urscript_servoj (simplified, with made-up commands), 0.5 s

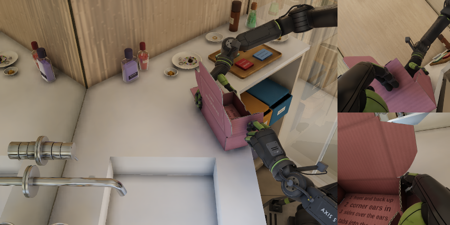R joints 38 50 -59 85 124 -44 -12, 454 -131 887, -37 74 -56, 90 44 -2, 96, tips 13 -20 118, 22 117 117, 5 115 122, -13 109 121, -28 106 101. L joints -3 55 -42 124 -10 10 45, 334 63 924, 40 -65 -64, -33 55 -77, 45, tips 15 -17 124, 24 -76 125, 7 -79 126, -10 -40 66, -21 -39 60. Torso joints 469. Base. Camera 456 831 1715, 13 -72 -68, -98 -18 0
right: servoj([0.6690, 0.8792, -1.0228, 1.4902, 2.1688, -0.7646, -0.2060])
right: rq_move(0)
right: set_thumb([0.013, -0.020, 0.118])
right: set_index([0.022, 0.117, 0.117])
right: set_middle([0.005, 0.115, 0.122])
right: set_ring([-0.013, 0.109, 0.121])
right: set_little([-0.028, 0.106, 0.101])
left: servoj([-0.0531, 0.9609, -0.7253, 2.1609, -0.1818, 0.1670, 0.7909])
left: rq_move(134)
left: set_thumb([0.015, -0.017, 0.124])
left: set_index([0.024, -0.076, 0.125])
left: set_middle([0.007, -0.079, 0.126])
left: set_ring([-0.010, -0.040, 0.066])
left: set_little([-0.021, -0.039, 0.060])
set_torso([0.469])
set_base([0.000, 0.000, 0.0000])

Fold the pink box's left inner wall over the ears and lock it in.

right: servoj([0.6703, 0.8793, -1.0248, 1.4903, 2.1661, -0.7641, -0.2027])
right: set_thumb([0.013, -0.017, 0.119])
right: set_index([0.022, 0.114, 0.118])
right: set_middle([0.004, 0.109, 0.124])
right: set_ring([-0.012, 0.107, 0.121])
right: set_little([-0.028, 0.107, 0.100])
left: servoj([0.6699, 0.9797, -1.3982, 2.1856, -0.0684, -0.2037, 0.9370])
left: rq_move(137)
left: set_thumb([0.015, -0.018, 0.124])
left: set_middle([0.007, -0.077, 0.125])
left: set_ring([-0.010, -0.040, 0.065])
set_base([0.000, 0.000, -0.0004])
